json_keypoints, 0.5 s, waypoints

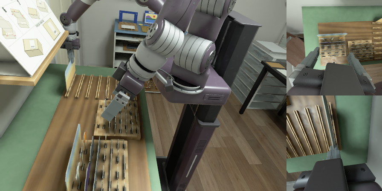R 550 -289 151, 0 9 -100, 100 0 0, 1. L 303 317 342, 44 -11 -89, -24 -97 0, 94. Base. Camera 304 736 675, -15 -80 -58, -99 9 13
{"right": {"points": [550.0, -299.9, 270.6, 539.0, -288.9, 151.1, 560.2, -288.8, 151.1]}, "left": {"points": [249.9, 330.1, 449.0, 289.1, 261.8, 342.0, 316.7, 372.4, 342.3]}, "base": [0.0, 0.0, 0.000]}

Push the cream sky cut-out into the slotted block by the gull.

{"right": {"points": [469.8, -244.2, 304.4, 459.0, -233.0, 185.0, 479.0, -233.0, 184.8]}, "left": {"points": [248.6, 330.1, 449.3, 287.9, 261.7, 342.4, 315.6, 372.3, 342.6]}}
